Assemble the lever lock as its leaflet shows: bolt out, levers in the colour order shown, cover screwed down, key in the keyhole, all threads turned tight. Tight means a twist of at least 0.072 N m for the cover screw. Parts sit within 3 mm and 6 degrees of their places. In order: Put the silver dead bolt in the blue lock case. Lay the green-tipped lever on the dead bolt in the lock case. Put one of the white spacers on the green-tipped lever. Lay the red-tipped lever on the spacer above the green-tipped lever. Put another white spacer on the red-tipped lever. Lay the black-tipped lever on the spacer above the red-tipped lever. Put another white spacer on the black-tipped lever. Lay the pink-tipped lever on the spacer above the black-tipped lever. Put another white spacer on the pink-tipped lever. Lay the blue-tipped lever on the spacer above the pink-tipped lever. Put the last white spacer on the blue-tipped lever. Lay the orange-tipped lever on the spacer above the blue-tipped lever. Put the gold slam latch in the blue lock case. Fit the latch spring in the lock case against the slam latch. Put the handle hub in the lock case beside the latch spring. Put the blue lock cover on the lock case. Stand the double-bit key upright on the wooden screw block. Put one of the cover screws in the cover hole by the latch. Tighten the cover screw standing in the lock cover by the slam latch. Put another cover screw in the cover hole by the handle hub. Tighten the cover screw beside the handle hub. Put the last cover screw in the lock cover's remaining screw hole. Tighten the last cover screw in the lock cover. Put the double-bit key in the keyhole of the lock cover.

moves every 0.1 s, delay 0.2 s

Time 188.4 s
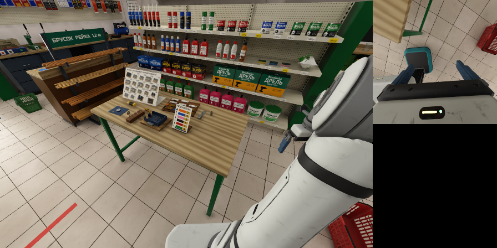C540 R613617337499600499600501504110e553523276

hold
R500498500
R500492500e500492500
R500485500e500484500
R500479500e500479500
R500474500e499479499
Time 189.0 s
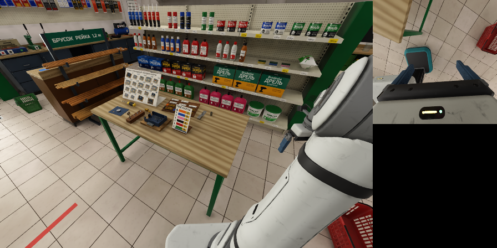C540 R613616337499600499600501504110e552524276

R500474500e499479499
R500478500e500479500
R500480500e500479500
R500479500e500479500
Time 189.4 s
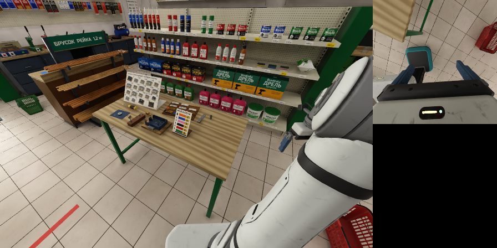C540 R613615338499600499600501504110e552524276

R500480500e500479500
R500479500e500479500
R500479500e500479500
R500479500e500479500
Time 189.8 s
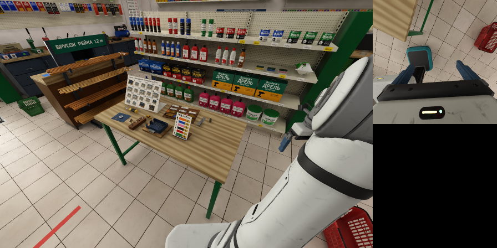C540 R613615338499600499600501504110e552524276

R500484500e501480501
R500491500e502484502
hold
hold
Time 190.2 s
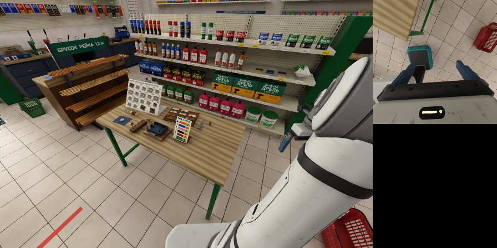C540 R613616338499600500600501504110e552524276

hold
hold
hold
B500500501
B501500506
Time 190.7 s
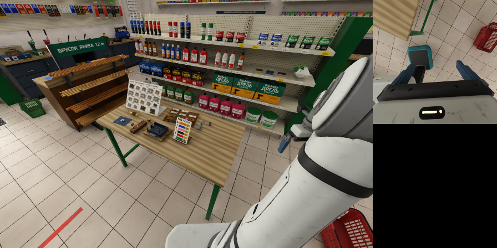C540 R612617338499600499600501504110e553523276

B501500514
B502500525
B502500535
B503500546
R499500501 B504501556
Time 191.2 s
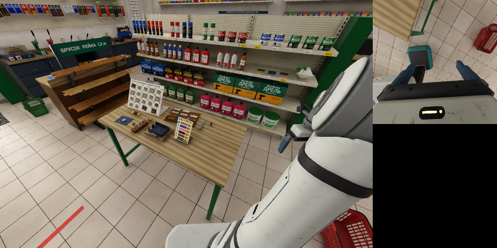C540 R612617338499600499600501504110e553523276

B505501564
B505501573
B505502583
B506502590
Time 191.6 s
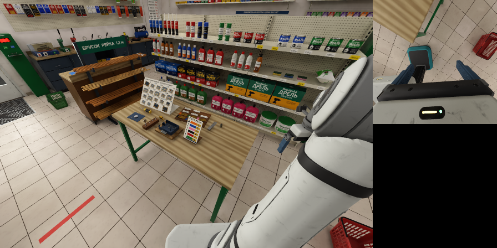C540 R612617338499600499600501504110e553523276

R499500501 B506502598
B507503606
R499499501 B507504610
R498500502500499500500 B507504616
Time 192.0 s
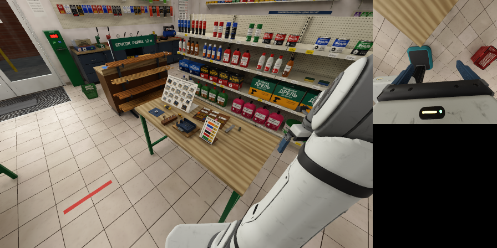C540 R612617338499600499600501504110e553523276

R500500499 B507504616
B508507616
B509508612
B506505608
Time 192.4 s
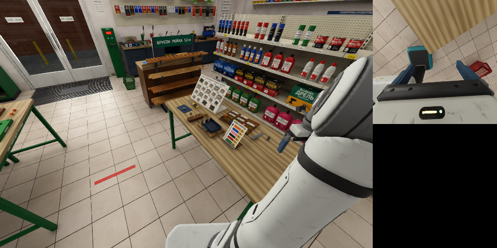C540 R612617338499600500600501505110e552523277

B504505609
B507511599
B507511591
B504506586
